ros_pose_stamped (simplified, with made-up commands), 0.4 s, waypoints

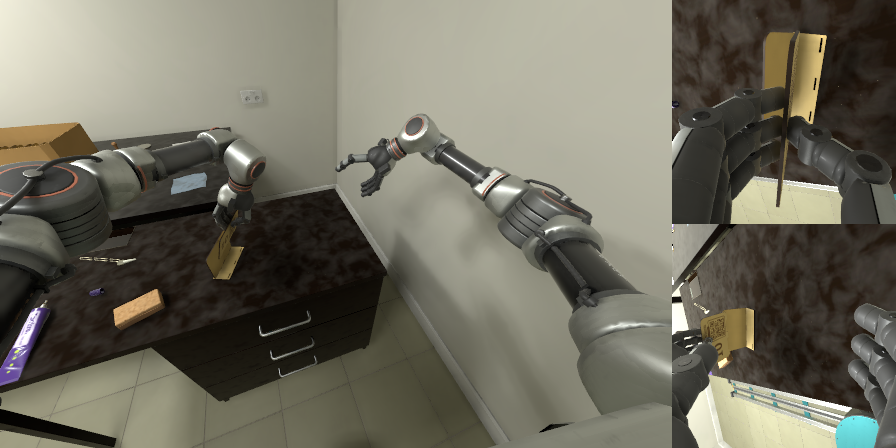R 771 -192 979, 31 66 -68, -1 -72 -70, 100, tips 0 -60 145, 23 58 147, 0 58 147, -23 58 147. L 728 199 896, 15 43 -89, -19 -87 -45, 0, tips 0 9 144, 23 -6 145, 0 -6 145, -23 -6 145. Base. Camera 133 -16 1361, 74 -14 -66, -18 -98 0
right_pose: {position: {x: 0.7711, y: -0.1924, z: 0.9787}, orientation: {x: -0.915, y: 0.066, z: -0.143, w: 0.371}}
right_gripper: {position: 0.1000}
right_thumb: {thumb_x: 0.0000, thumb_y: -0.0597, thumb_z: 0.1450}
right_index: {index_x: 0.0230, index_y: 0.0578, index_z: 0.1468}
right_middle: {middle_x: 0.0000, middle_y: 0.0580, middle_z: 0.1468}
right_ring: {ring_x: -0.0230, ring_y: 0.0579, ring_z: 0.1467}
left_pose: {position: {x: 0.7277, y: 0.1991, z: 0.8960}, orientation: {x: -0.965, y: 0.113, z: -0.051, w: 0.229}}
left_gripper: {position: 0.0000}
left_thumb: {thumb_x: 0.0000, thumb_y: 0.0088, thumb_z: 0.1436}
left_index: {index_x: 0.0230, index_y: -0.0059, index_z: 0.1455}
left_middle: {middle_x: 0.0000, middle_y: -0.0058, middle_z: 0.1455}
left_ring: {ring_x: -0.0230, ring_y: -0.0056, ring_z: 0.1454}
base: {forward: 0.0000, left: 0.0000, turn_left: 0.000}

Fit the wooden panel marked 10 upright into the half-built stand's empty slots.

right_pose: {position: {x: 0.7712, y: -0.1915, z: 0.9788}, orientation: {x: -0.915, y: 0.066, z: -0.143, w: 0.371}}
right_gripper: {position: 0.1008}
right_thumb: {thumb_x: 0.0000, thumb_y: -0.0600, thumb_z: 0.1454}
right_index: {index_x: 0.0230, index_y: 0.0586, index_z: 0.1467}
right_middle: {middle_x: 0.0000, middle_y: 0.0584, middle_z: 0.1468}
right_ring: {ring_x: -0.0230, ring_y: 0.0587, ring_z: 0.1466}
left_pose: {position: {x: 0.7277, y: 0.2012, z: 0.8209}, orientation: {x: -0.963, y: 0.111, z: -0.047, w: 0.241}}
left_thumb: {thumb_x: 0.0000, thumb_y: -0.0174, thumb_z: 0.1272}
left_index: {index_x: 0.0230, index_y: 0.0078, index_z: 0.1387}
left_middle: {middle_x: 0.0000, middle_y: 0.0079, middle_z: 0.1388}
left_ring: {ring_x: -0.0230, ring_y: 0.0080, ring_z: 0.1387}
base: {forward: 0.0000, left: 0.0002, turn_left: 0.000}
